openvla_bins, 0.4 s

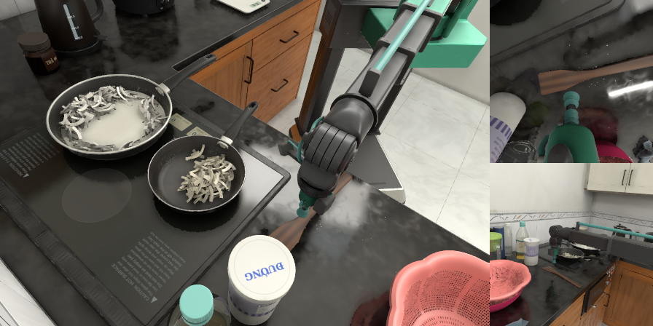R 117 101 651, -8 64 77, 71 -50 50, 40. Camera 612, 8 -64 -77

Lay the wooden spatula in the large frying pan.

125 146 156 128 128 128 0
